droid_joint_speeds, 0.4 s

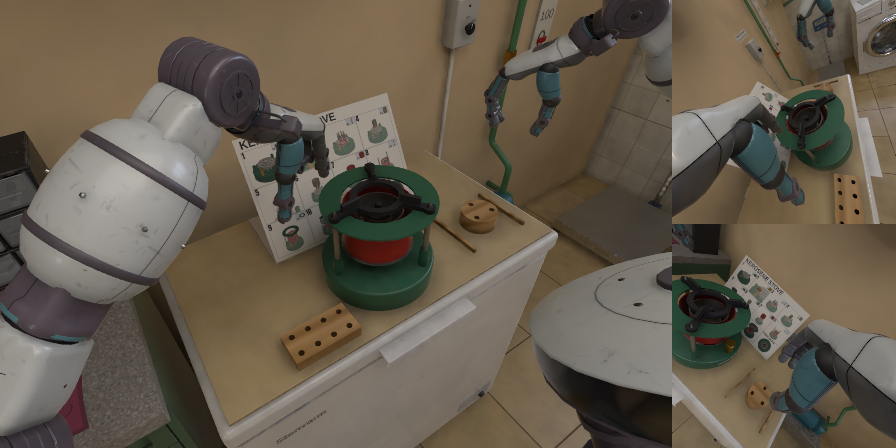R joints 151 73 -75 114 98 -87 25, 629 -337 324, 0 0 -100, 94 34 0, 56, tips 22 19 153, 34 96 155, 9 96 155. L joints 138 50 -63 109 105 -83 10, 648 114 330, 0 -3 -100, -57 82 -3, 73, tips 21 7 153, 22 -118 156, 8 -54 93. Torso joints 272. Camera 143 308 720, 68 -33 -66, -48 -88 -5

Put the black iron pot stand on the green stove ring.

[0.00, 0.00, 0.00, 0.00, 0.00, 0.00, 0.00, 0.53, 0.000, 0.000, 0.000, 0.000, 0.000, 0.000, 0.000, 0.000, 0.000, 0.06, 0.27, -0.01, 0.20, -0.18, -0.14, 0.44, 0.37, 0.000, 0.000, 0.000, 0.000, 0.000, 0.000, 0.000, 0.000, 0.000, 0.000]
